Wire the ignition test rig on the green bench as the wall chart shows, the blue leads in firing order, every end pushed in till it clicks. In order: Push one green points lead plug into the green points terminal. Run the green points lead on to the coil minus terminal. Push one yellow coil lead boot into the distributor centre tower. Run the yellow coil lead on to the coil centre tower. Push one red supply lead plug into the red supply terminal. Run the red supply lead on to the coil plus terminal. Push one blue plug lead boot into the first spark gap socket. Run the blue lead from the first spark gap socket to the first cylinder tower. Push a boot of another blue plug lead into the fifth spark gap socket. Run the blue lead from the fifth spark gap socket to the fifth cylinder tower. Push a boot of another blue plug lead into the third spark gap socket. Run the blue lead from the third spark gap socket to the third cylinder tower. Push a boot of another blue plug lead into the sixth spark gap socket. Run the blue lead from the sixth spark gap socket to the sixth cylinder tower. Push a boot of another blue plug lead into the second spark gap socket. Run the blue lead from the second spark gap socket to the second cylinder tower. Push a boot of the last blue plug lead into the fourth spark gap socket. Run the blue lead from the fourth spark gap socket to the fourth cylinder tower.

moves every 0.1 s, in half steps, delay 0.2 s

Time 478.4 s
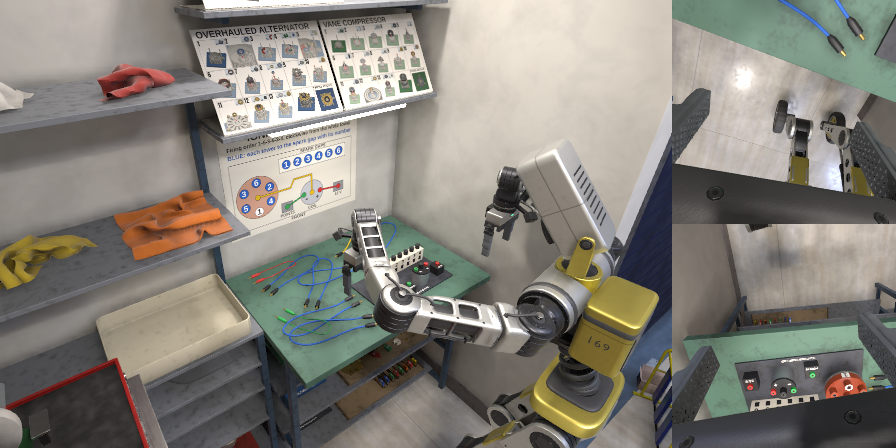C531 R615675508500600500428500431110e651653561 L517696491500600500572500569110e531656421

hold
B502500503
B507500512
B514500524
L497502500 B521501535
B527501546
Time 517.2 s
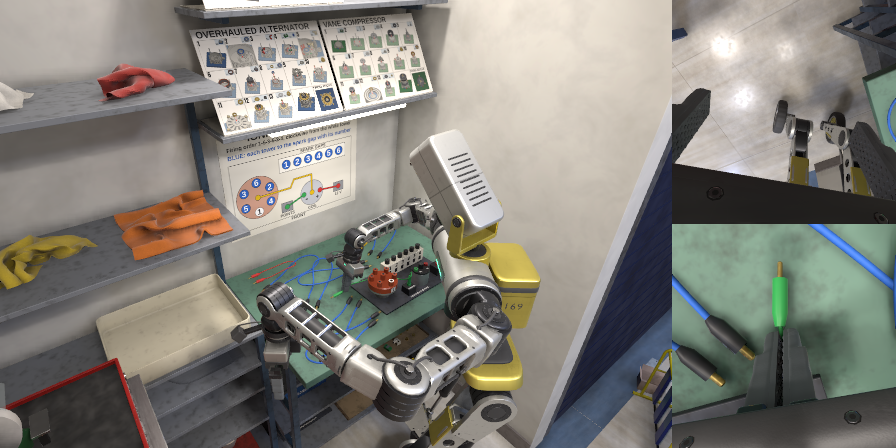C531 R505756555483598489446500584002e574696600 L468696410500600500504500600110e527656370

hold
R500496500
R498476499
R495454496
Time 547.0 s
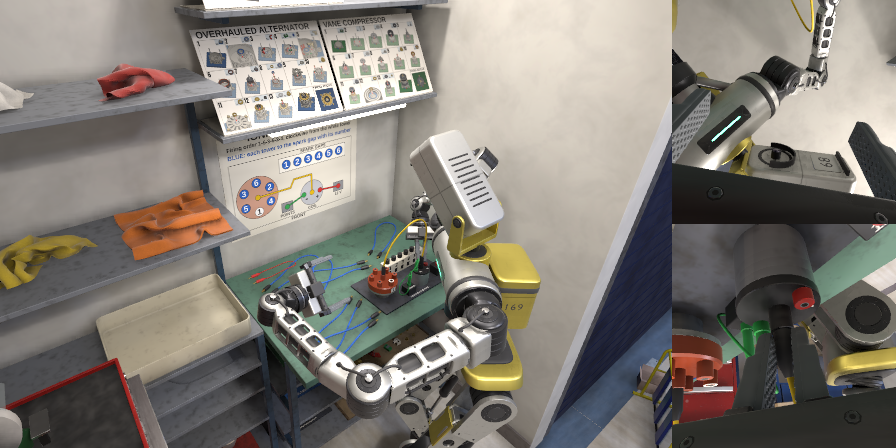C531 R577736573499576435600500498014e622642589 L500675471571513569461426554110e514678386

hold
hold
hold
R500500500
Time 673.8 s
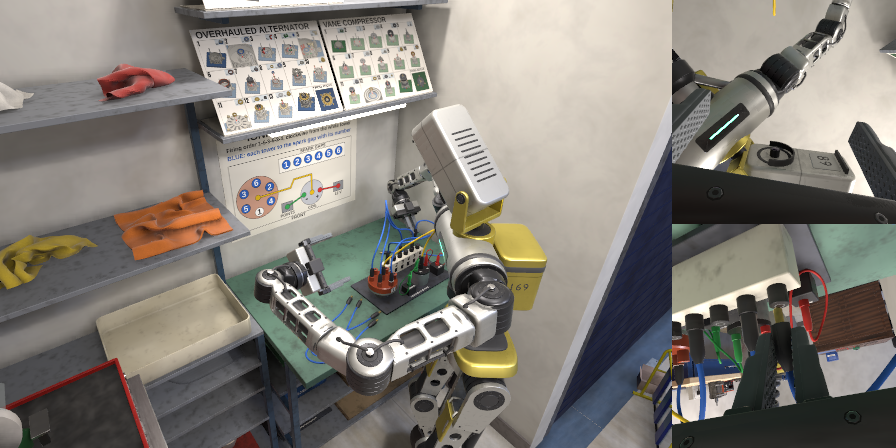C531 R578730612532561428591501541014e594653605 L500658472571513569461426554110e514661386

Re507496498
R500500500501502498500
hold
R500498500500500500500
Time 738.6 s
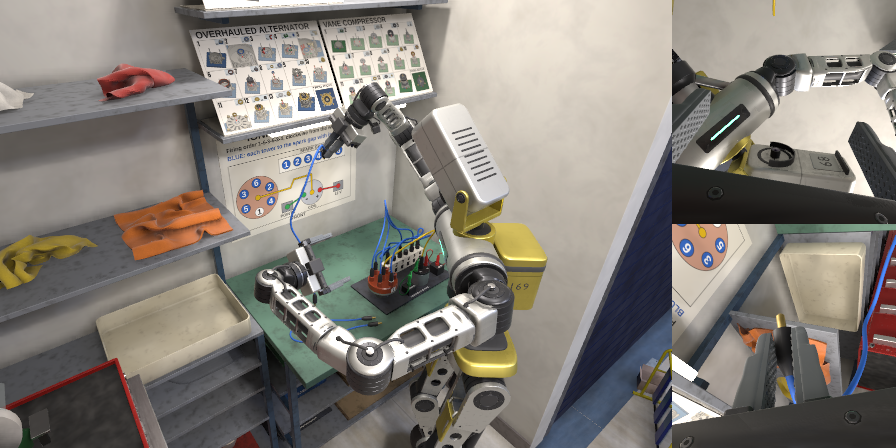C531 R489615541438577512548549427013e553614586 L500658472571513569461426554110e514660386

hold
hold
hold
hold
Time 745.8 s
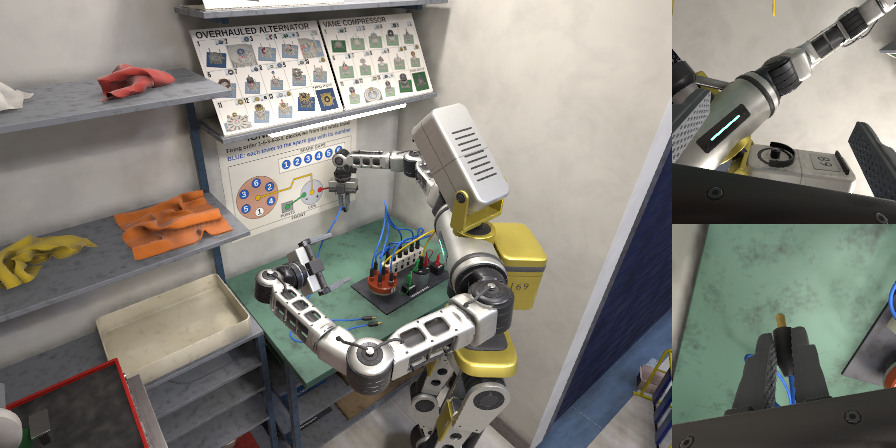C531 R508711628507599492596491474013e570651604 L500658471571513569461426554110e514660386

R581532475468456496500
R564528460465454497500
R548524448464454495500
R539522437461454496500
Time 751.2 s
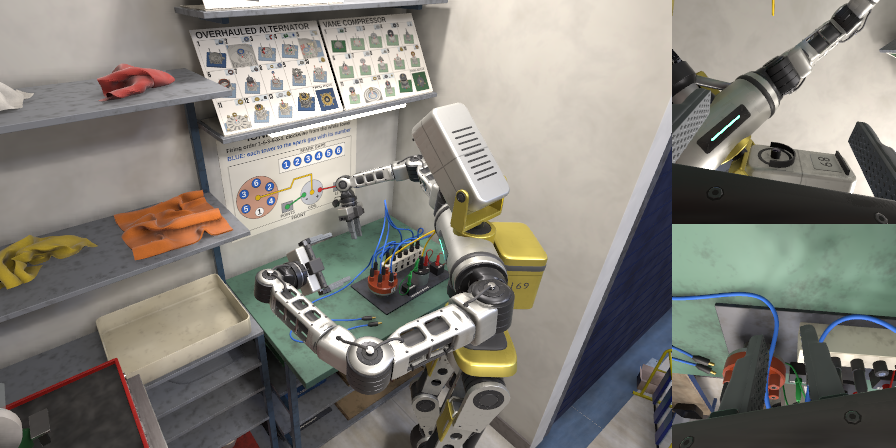C531 R514726599520593468556516581027e571654605 L500658472571513569461426554110e514660386

R422484447527474540500
R427488441525472541500
R433496433521468538500
R442504427517464535500
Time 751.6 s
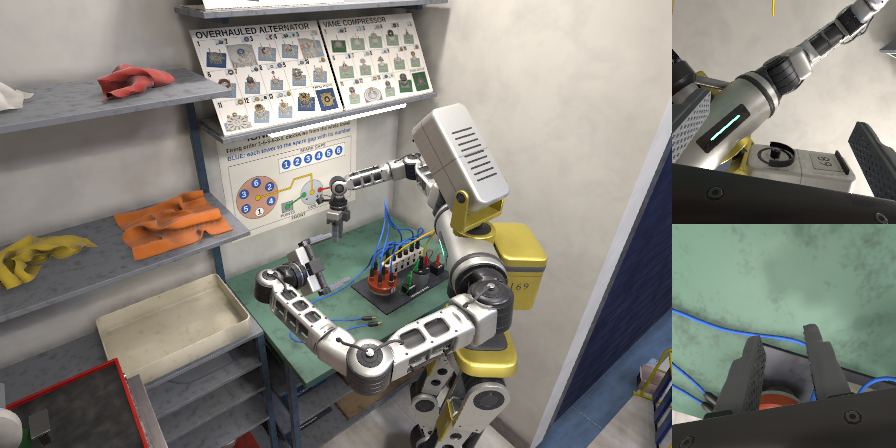C531 R496723589495599490534511593032e568652604 L500658471571513569461426554110e514661386

R452514420511458533500
R460524416506454529500
R470534413502450524500e471504489
R477542413500450520500e464506488
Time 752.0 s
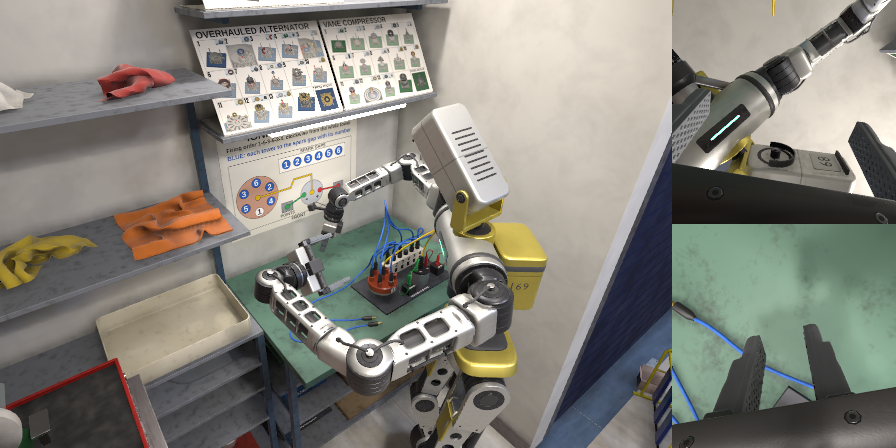C531 R483723574470595498505504600032e563652603 L500658471571513569461426554110e514661386

R483548415497450518500e462510484
R488554419497450515500
R488554429496456512500
R490552440496462509500
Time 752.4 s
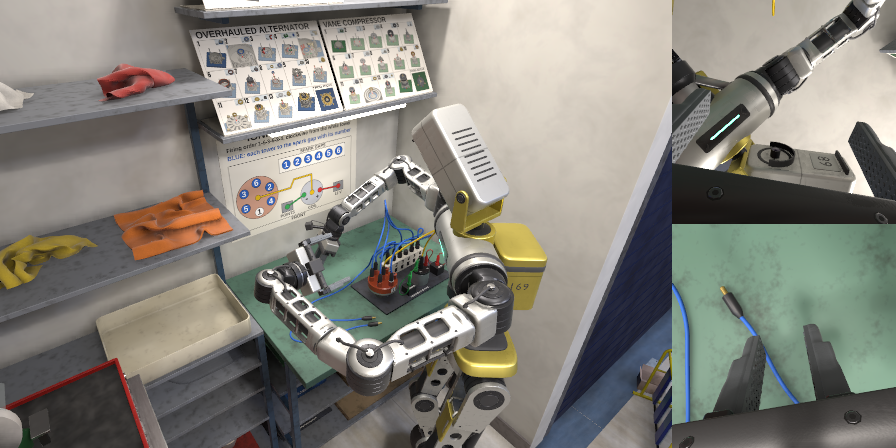C531 R477732555458590484468502595032e555654600 L500658471571513569461426554110e514661386

R489548454497472508500
R490540470497482508500
R494524485
hold
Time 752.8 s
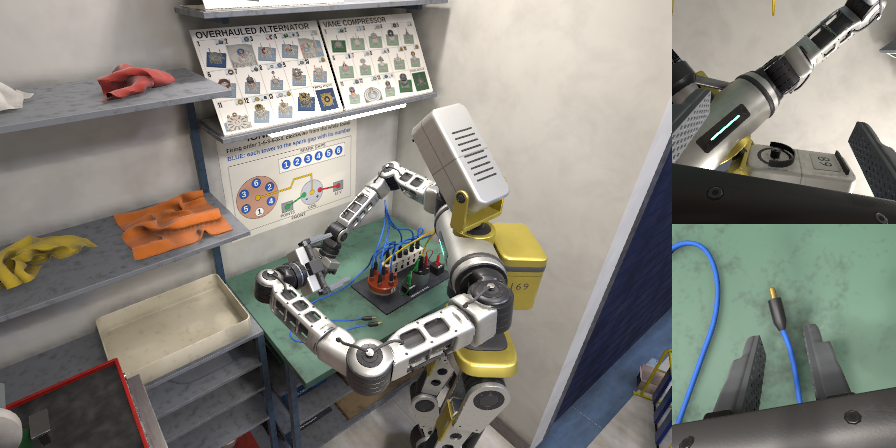C531 R475743541458586470443500582032e547658595 L500658472571513569461426554110e514661386

R500500500
hold
R498502499500500500497
R492520494
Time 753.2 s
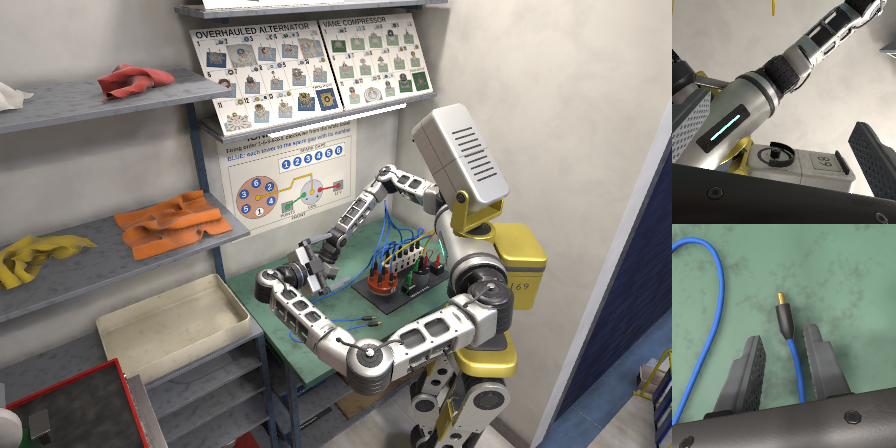C531 R474746539458585468440500580032e545660594 L500658471571513569461426554110e514661386

R484540488
R479546485500502500500
R479544485
R484534488500502500500
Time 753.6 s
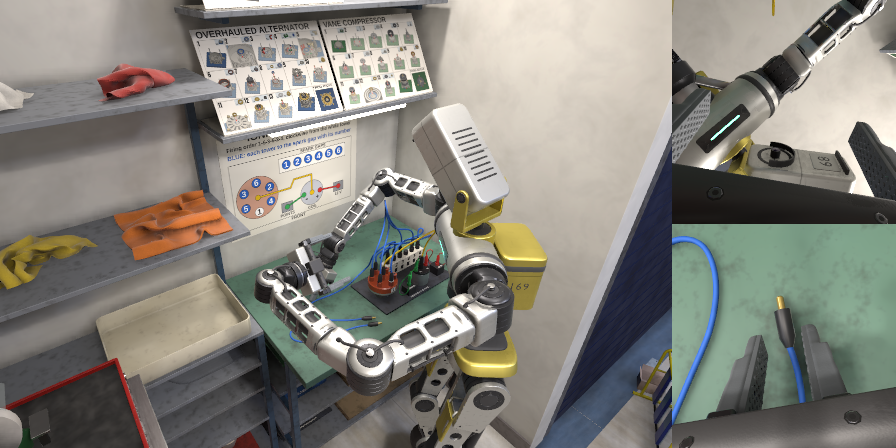C531 R471751537458585468440500580029e542662592 L500658472571513569461426554110e514661386

R488526493
R492516497
R497510498
hold
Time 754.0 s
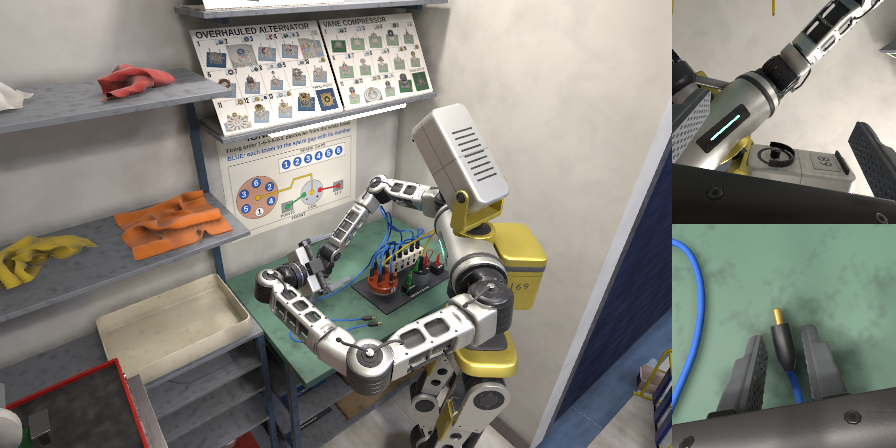C531 R468758535457585469441500581029e537667587 L500658472571513569461426554110e514661386

hold
hold
R500500500500500500471
hold
hold
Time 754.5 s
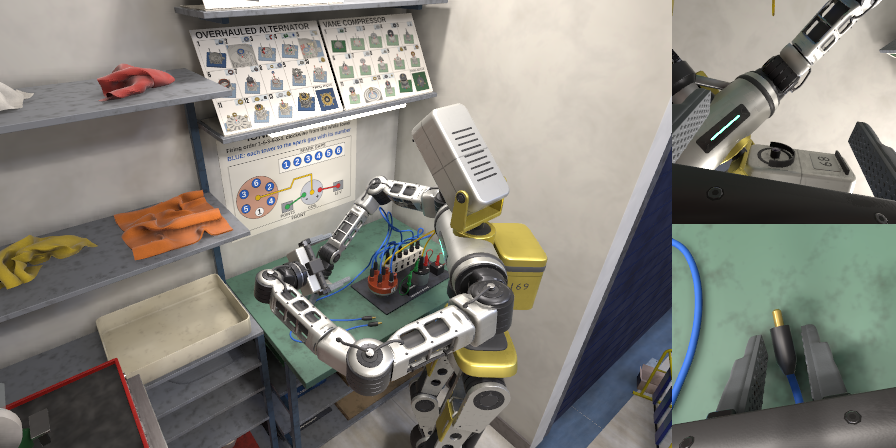C531 R468759535457585469441500581029e536668587 L500658471571513569461426554110e514661386

hold
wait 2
R502474501501504496500
R504446505500508490500
R509418512496516482500
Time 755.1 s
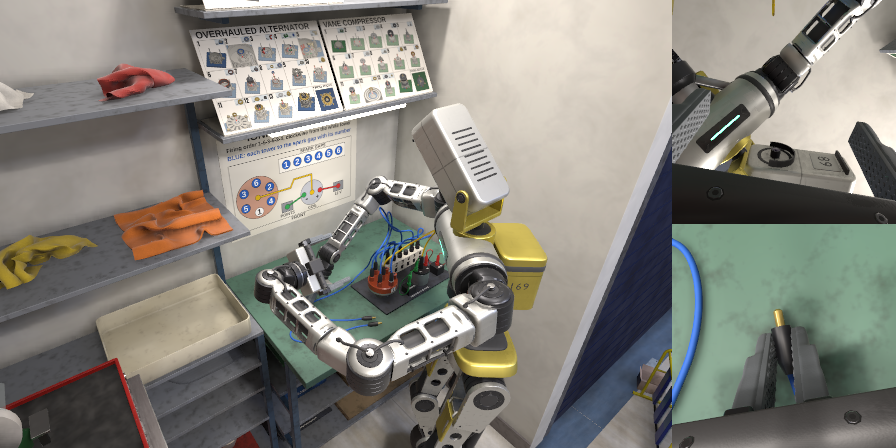C531 R468759535458585469441500581014e536668587 L500658472571513569461426554110e514661386

R515404516493522475500e522446524
R519394524493526470500e525444523
R521392528491528466500e527450520 Le501500498
R525392533486530465500e530462520
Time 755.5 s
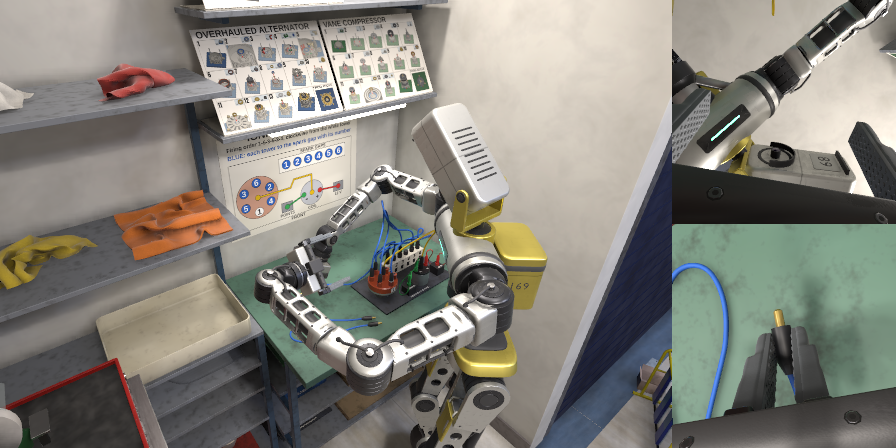C531 R470740538466589471453510588014e540659591 L500658472571513569461426554110e514661386

R527392540485530467500e533466519
R528392546481528469500
R530392550477528471500
R534394555475528474500
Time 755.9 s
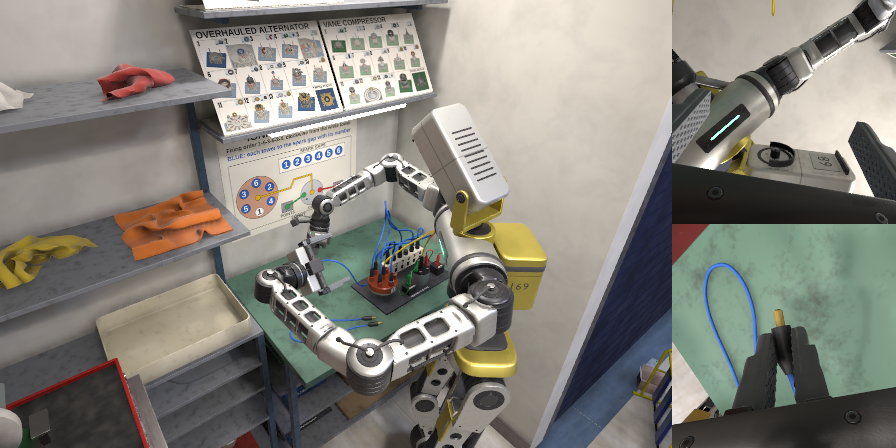C531 R476717546482593468478528593014e547650596 L500658471571513569461426554110e514661386

R535396561471526479500
R538400566467524483500
R542406571465524487500
R547412574466524489500
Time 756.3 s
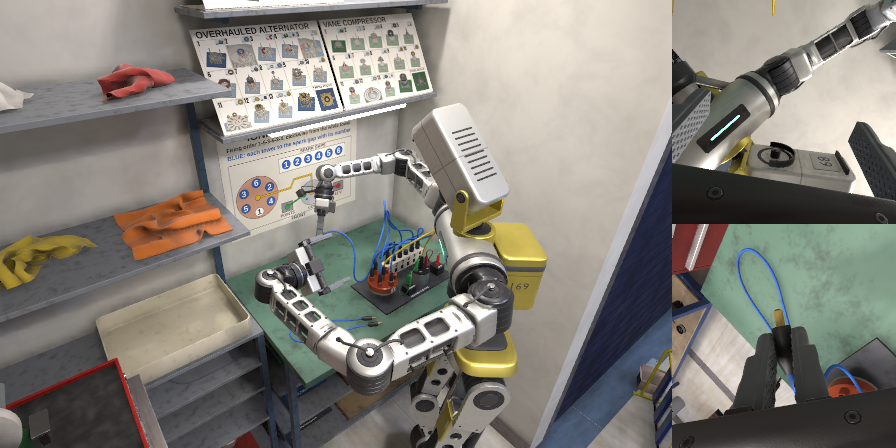C531 R483694558489587452502548587014e558647601 L500658471571513569461426554110e514661386

R552422578466526489500
R561442582468530489500
R569466586472532487500
R573506579481532479500
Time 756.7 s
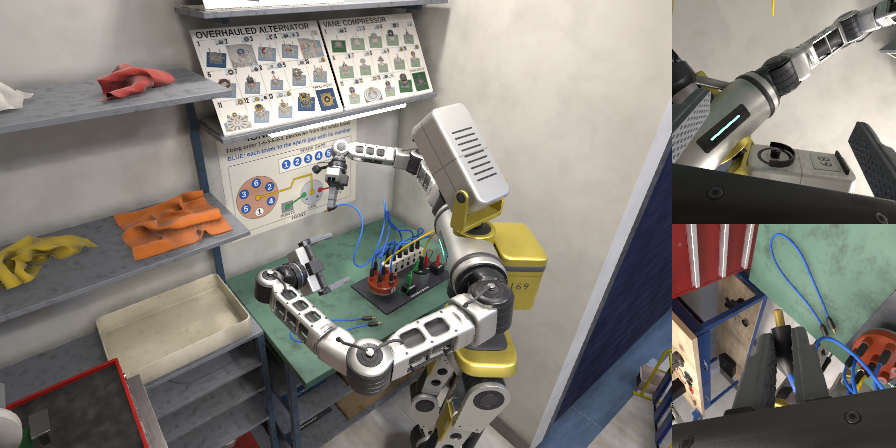C531 R492678572485575436519566573014e571649604 L500658471571513569461426554110e514661386

R576544569493532470500
R570576550501530461500e555524496
R565592530506524455500e536522495
R553598509507516450500
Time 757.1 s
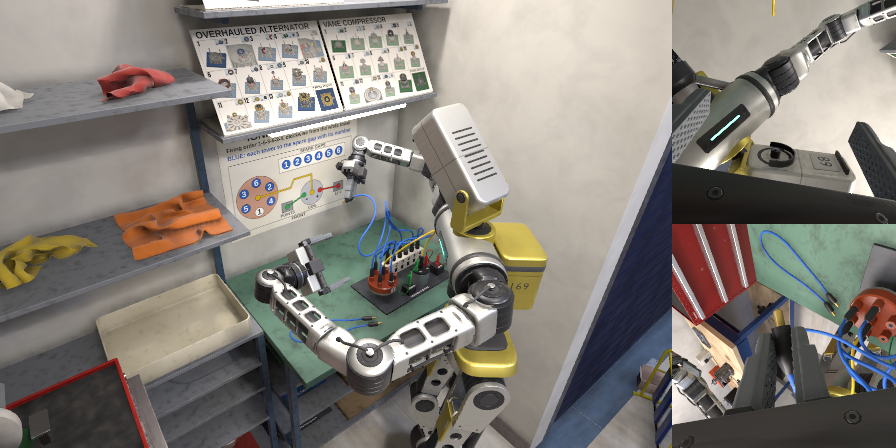C531 R510680590479569431549569553014e587654606 L500658472571513569461426554110e514661386

R543596492502510447500
R535590476498504446500
R528582466495502446500
R523568462491500451500
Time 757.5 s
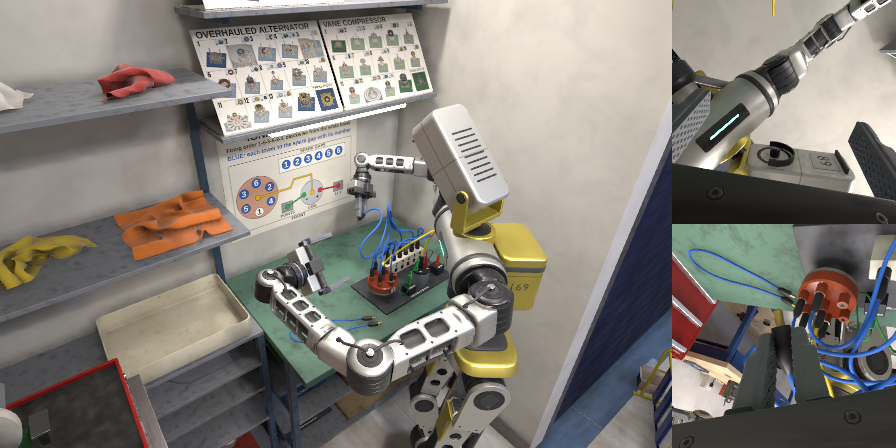C531 R521701591499575434577543548014e591657605 L500658471571513569461426554110e514661386

R519554464490498460500
R514540471493498470500
R511528476495498479500
R505516486497500490500
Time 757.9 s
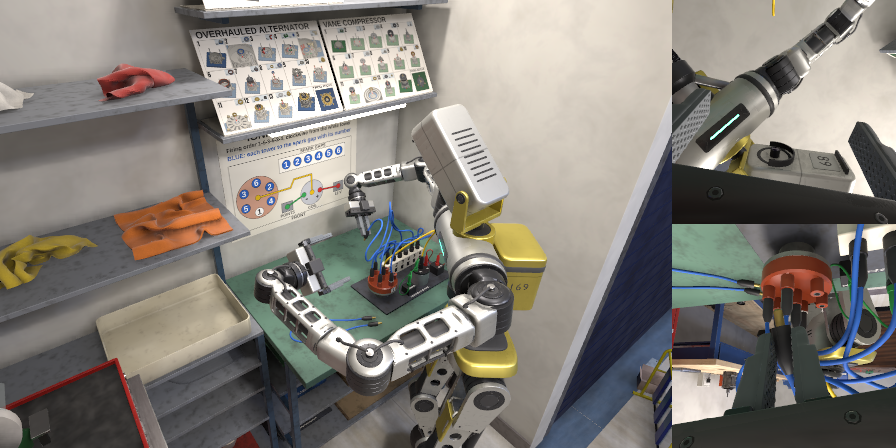C531 R525715583524566429587518546014e580655606 L500658472571513569461426554110e514661386

R501506496500500497500
R500500500
hold
R501500498
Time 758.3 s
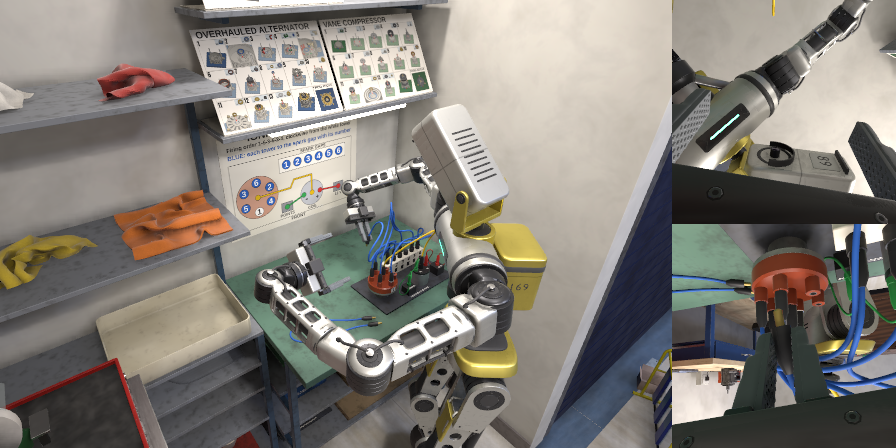C531 R526718581529563428588513546014e576656605 L500658472571513569461426554110e514661386

R504508491498498493500
R510518483497498488500e481498499
R520528470496498482500e481498499
R530532460494498481500
R541532455495500484500
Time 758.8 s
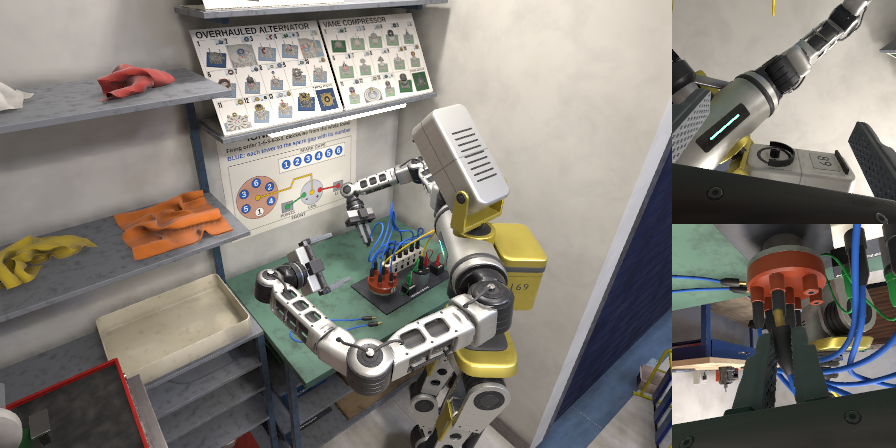C531 R527720579532561428588509547014e574656605 L500658472571513569461426554110e514661386

R548528456497500488500
R547520460498500493500
R541512465
R533508475
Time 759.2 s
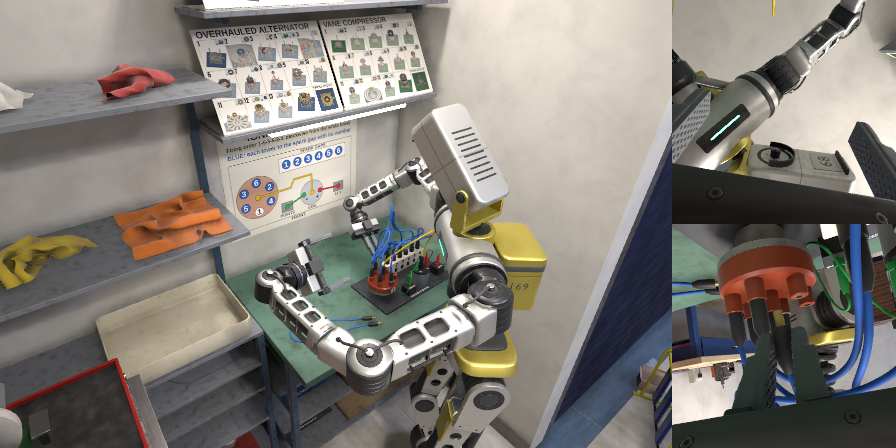C531 R535726569540554426588500547014e574657605 L500658472571513569461426554110e514661386

R525504483
R513502490
hold
hold
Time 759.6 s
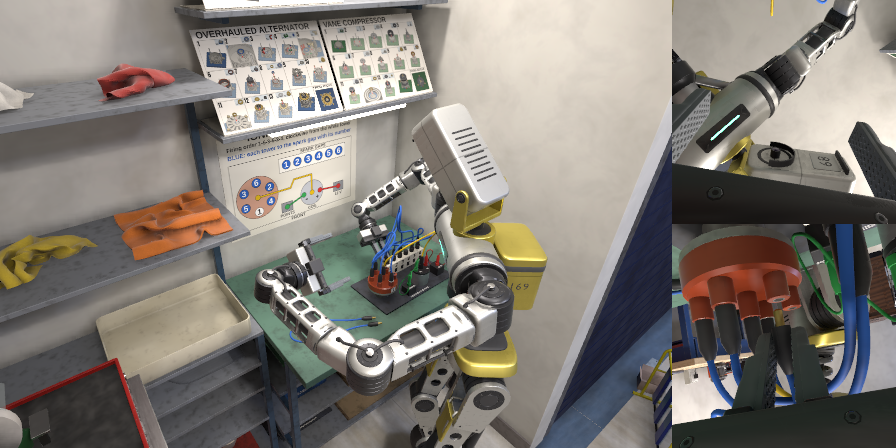C531 R543728564540553426588500547014e579657605 L500658472571513569461426554110e514661386

hold
hold
hold
hold
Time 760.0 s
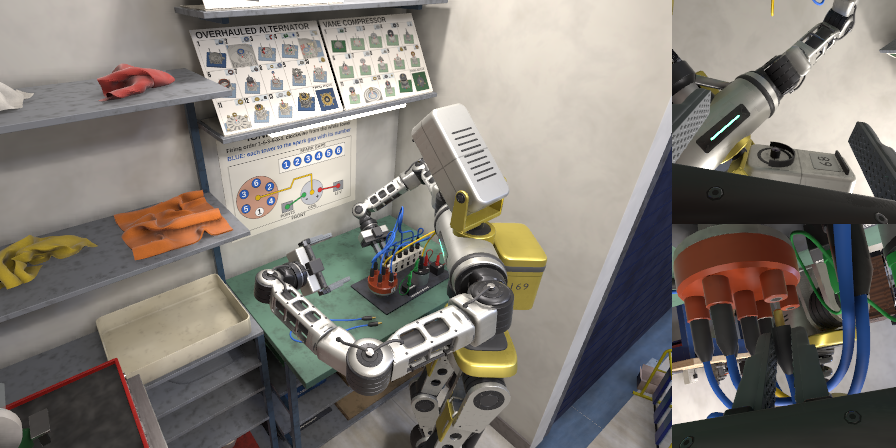C531 R543728563540553426588500547014e580657606 L500658472571513569461426554110e514661386

hold
R503504500
R503508500
R503510500
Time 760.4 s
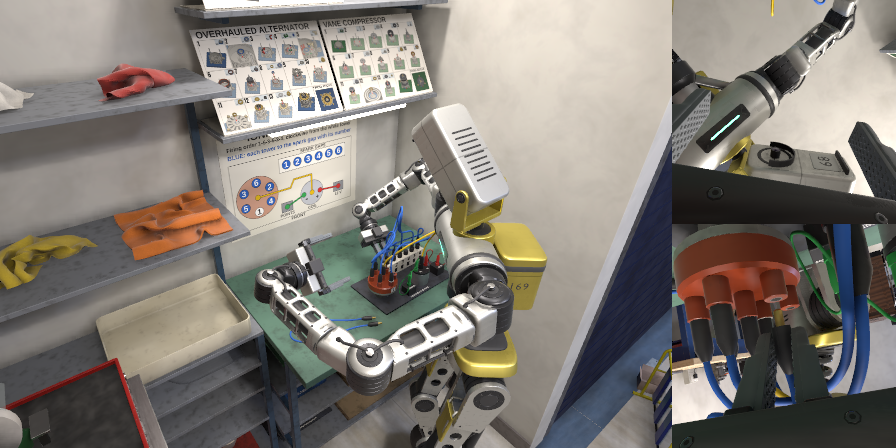C531 R543728563540553426588500547014e580657606 L500658472571513569461426554110e514661386

R500512500
R500512500
R500512500
R500512500
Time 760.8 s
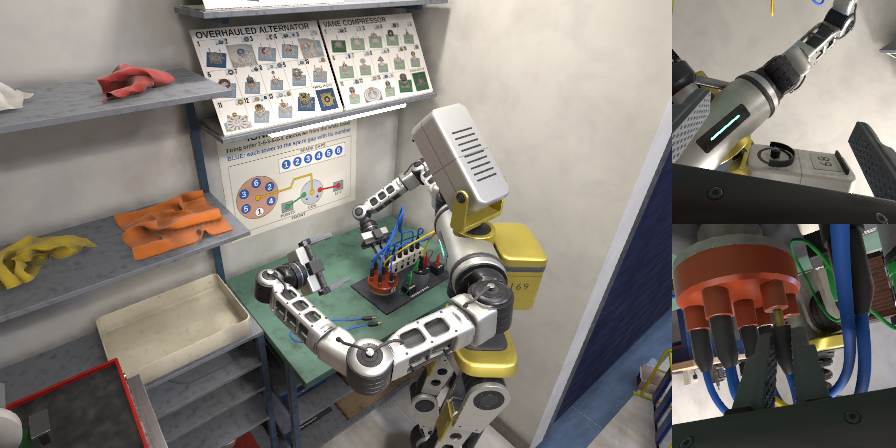C531 R543731563540553426588500547014e579657605 L500658472571513569461426554110e514661386

R501514498
R501516498503500500500
R501516498
R503518500503500502500
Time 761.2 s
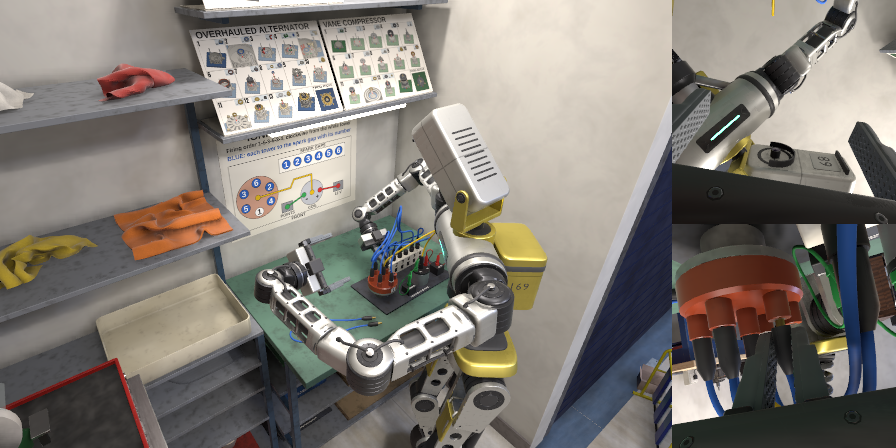C531 R543733563540553425588500548014e577658605 L500658472571513569461426554110e514661386

R503522500
R501518498504500501500
hold
hold
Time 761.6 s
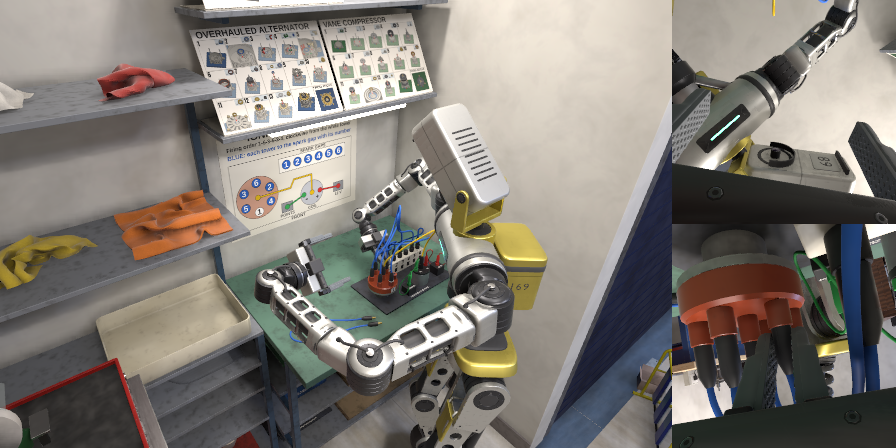C531 R543734563540553425588500547014e576658605 L500658471571513569461426554110e514661386

R503510500
R503504500503500502513
R501502498
hold
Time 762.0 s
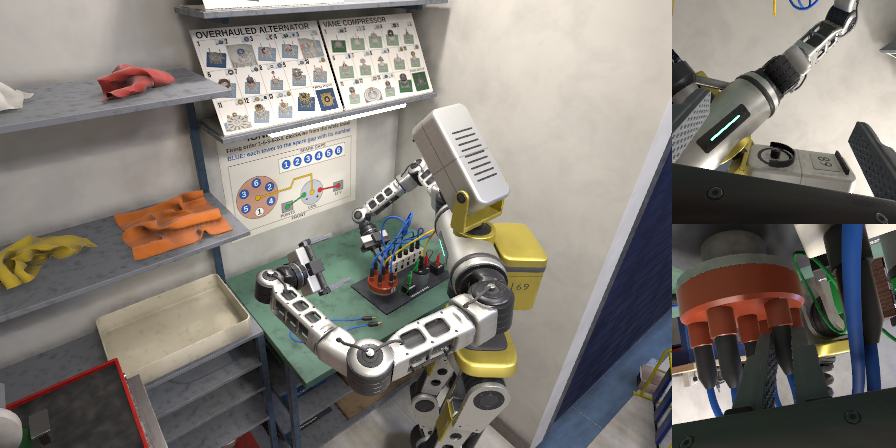C531 R543734563540553426588499548016e576658605 L500658471571513569461426554110e514661386

hold
R500500500
hold
hold
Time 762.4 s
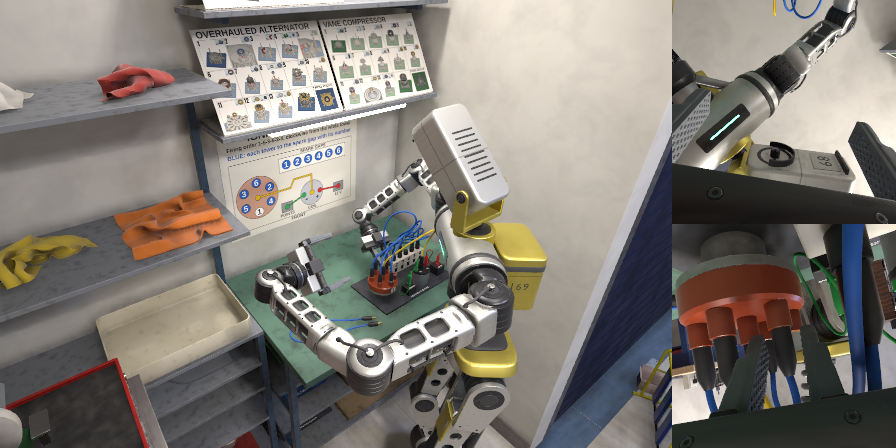C531 R543734563540554426588500548027e576658605 L500658471571513569461426554110e514661386

hold
hold
R498498503
R482490514
R463482527
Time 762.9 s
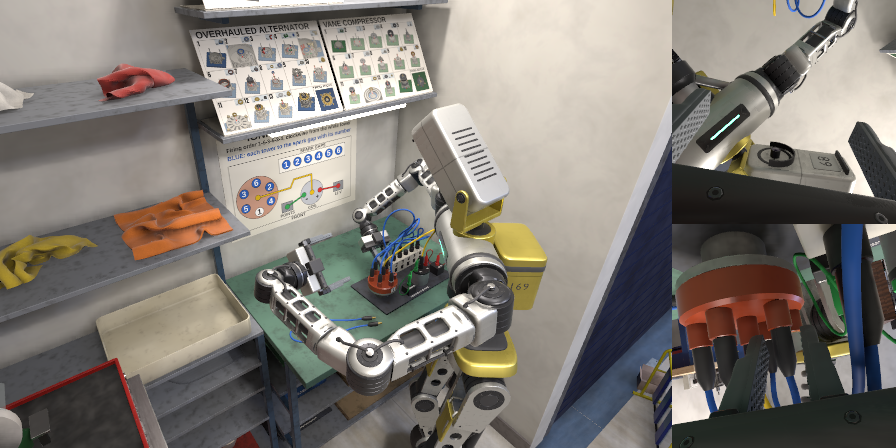C531 R544734563540554426588500548027e577658605 L500658471571513569461426554110e514661386

R453478533
R455476534
R455476534
R460472530502500501500
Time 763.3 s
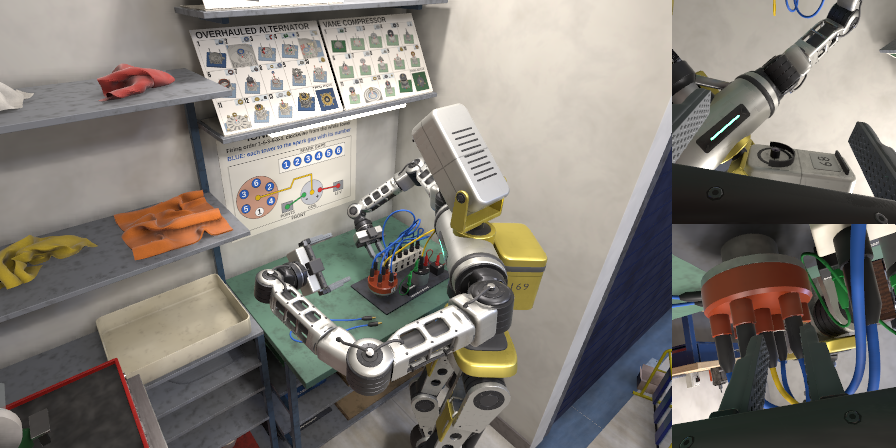C531 R537731568540554426588499548027e573658605 L500658472571513569461426554110e514661386

R477448515506500502500
R497422498511500506500
R506410489512500507500
R507408488512500507500
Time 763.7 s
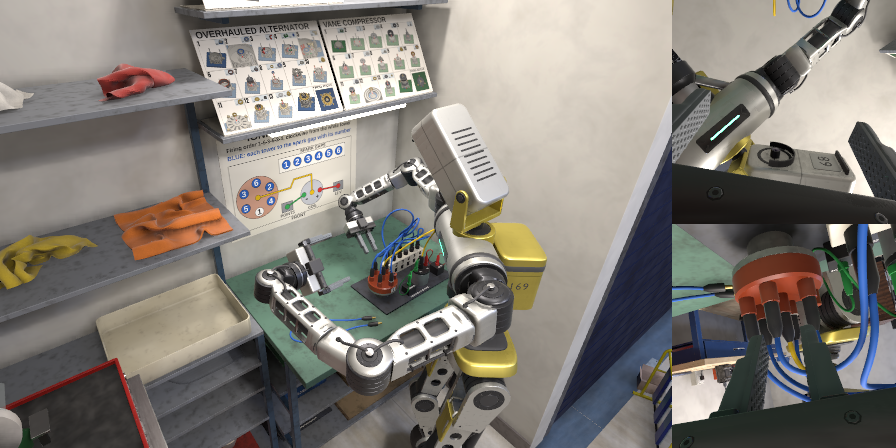C531 R529725574540555427588500548027e570657604 L500658472571513569461426554110e514661386

R506408489511500506500
R506406489511500506500
R506406489511500506500
R506406489511498506500
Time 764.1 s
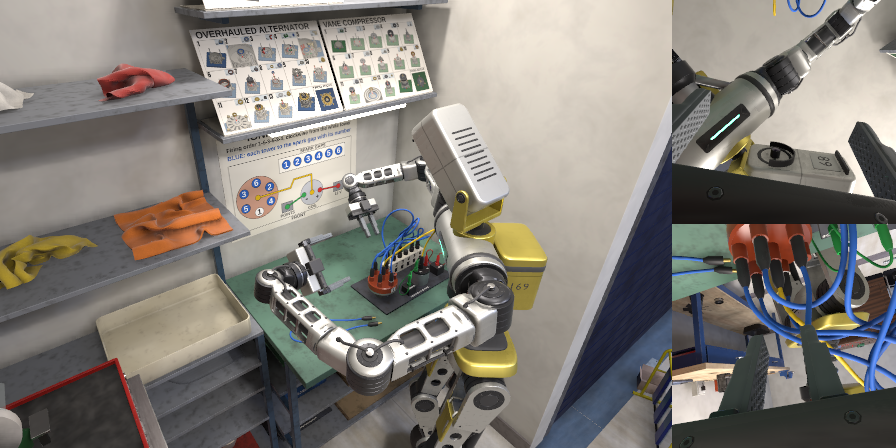C531 R530703571536565433588500547027e581655606 L500658471571513569461426554110e514661386

R506408489511498506500
R506414489511500506500
R503446492
hold
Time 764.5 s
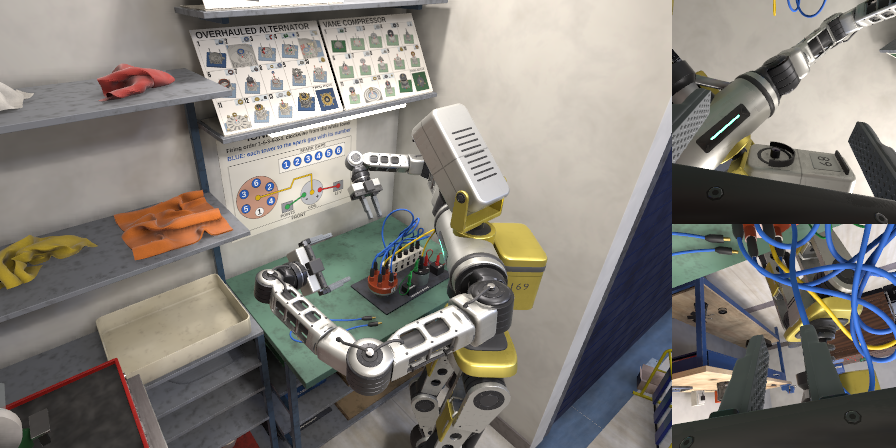C531 R532683569533572440588499548027e585654606 L500658472571513569461426554110e514661386

hold
R499502502
R500502500500500500500
R498506496505502496500
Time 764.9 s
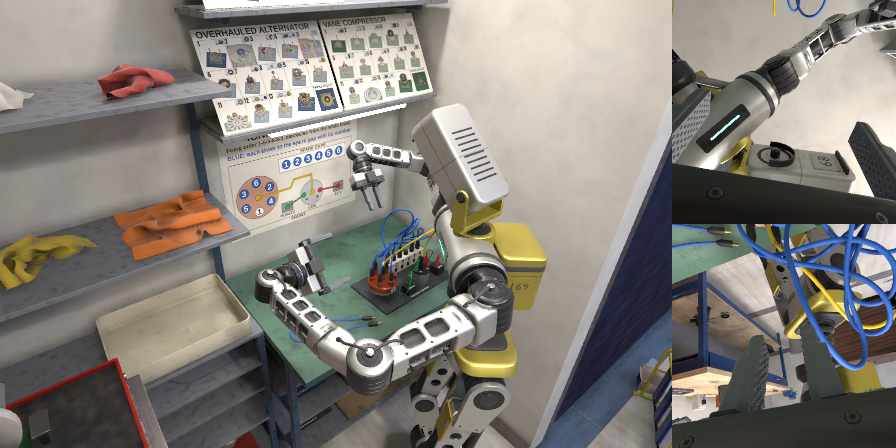C531 R532676568532575442588499547027e584653606 L500658472571513569461426554110e514661386

R493514490510508493505
R482532477519516484500
R475548467529524477500
R470554460536528475500
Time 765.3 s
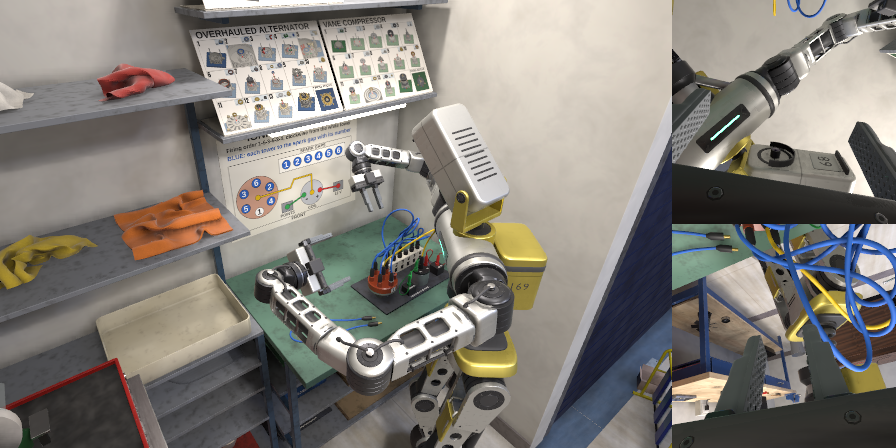C531 R531678567533576443589495545032e583653606 L500658472571513569461426554110e514661386

R469556457536530475500
R469554457538532476500
R469552457539532474500e432488484
R469552457539532474500e424484479
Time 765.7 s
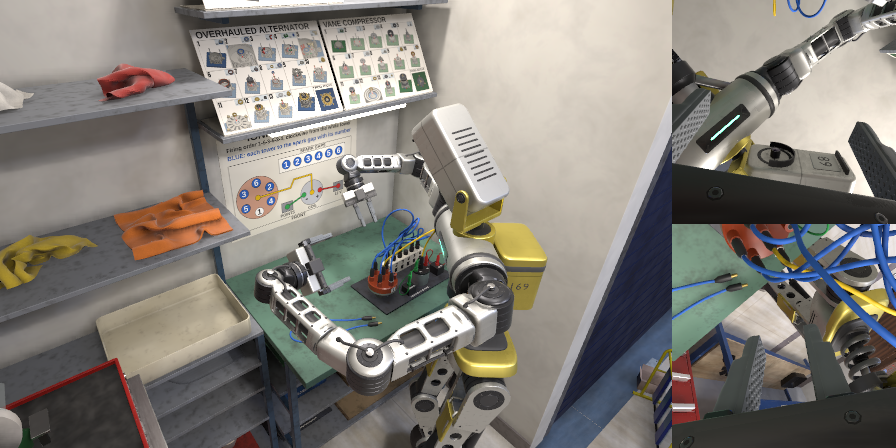C531 R525689559537582456593470523032e573651605 L500658471571513569461426554110e514661386

R468550459539532477500
R473546460541532478500
R473546460541532478500
R475546459543532479500
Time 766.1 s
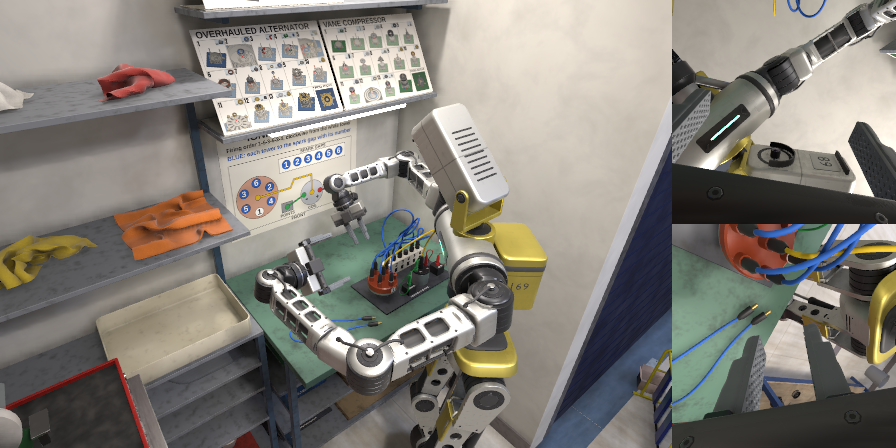C531 R519700550545585471586451489032e557649601 L500658471571513569461426554110e514661386

R475544459543532479500
R475544459543534479500
R477542458543534479500
R480542460544532480500e431510432
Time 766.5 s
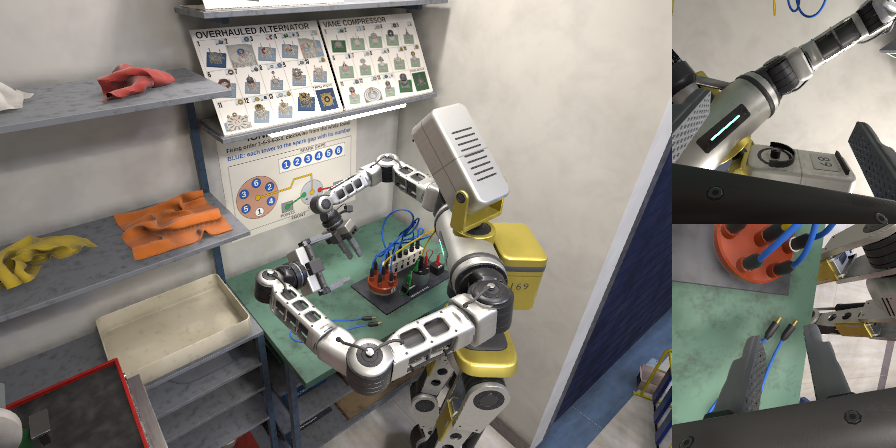C531 R513710541554583486571447454032e540649591 L500658472571513569461426554110e514661386

R483544460544532480500e434510424
R484544461544532480500e441522424
R485544459544532480500e450534423
R493548460546532482500e457538421
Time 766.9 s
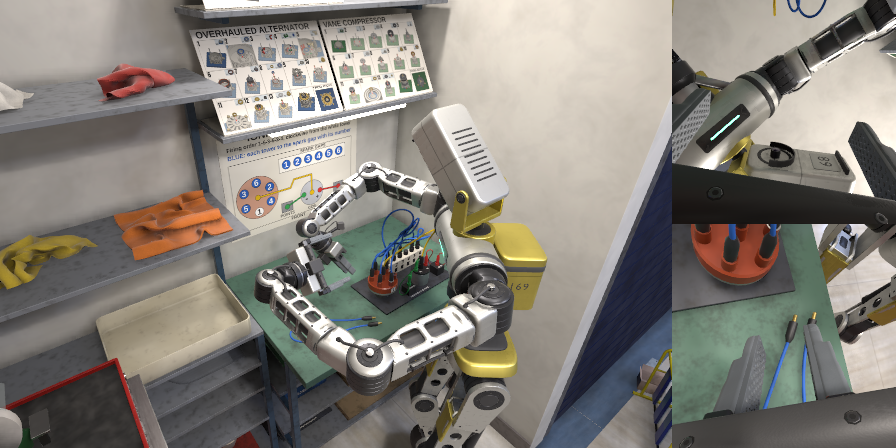C531 R509719532565576498548458423032e525651576 L500658472571513569461426554110e514661386

R497554463546530482500e463544418
R505554466540528483500
R515558474535524486500
R522554484523516492500
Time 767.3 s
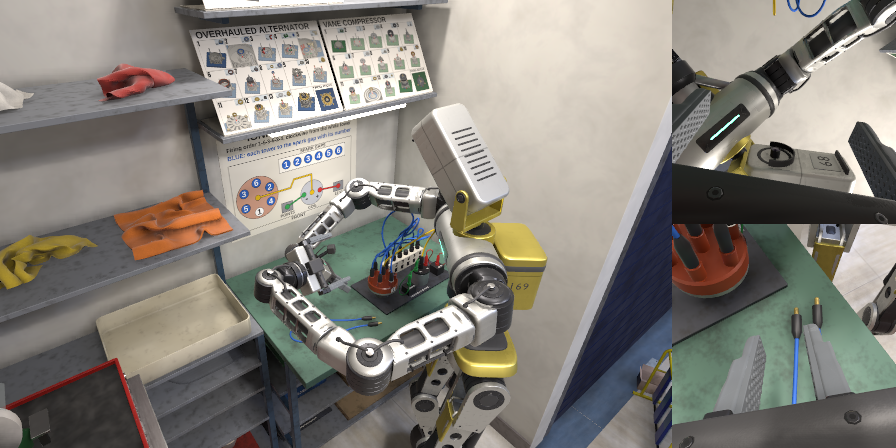C531 R506729524576565506522483404032e515659559 L500658472571513569461426554110e514660386

R526546495511508496500
R518526499
R506508499502500501500
hold
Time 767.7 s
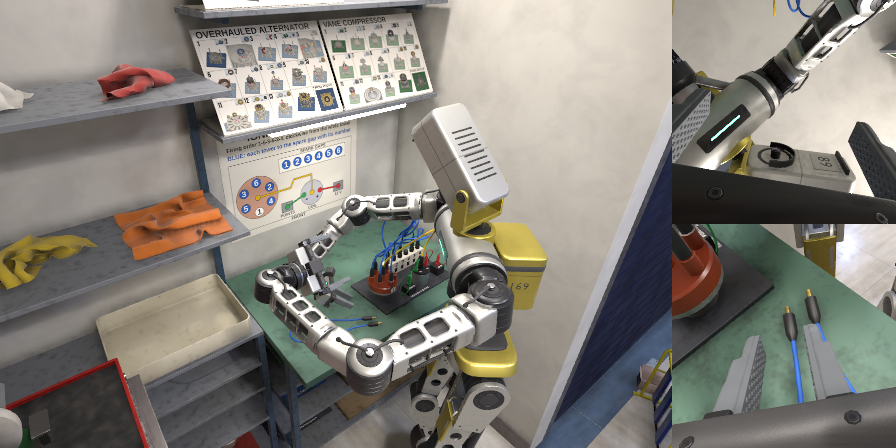C531 R511741520582557507509500400032e514669551 L500658471571513569461426554110e514661386

R500500500500500500500
R504504501500500500497
R522526504
R541548505500498497500
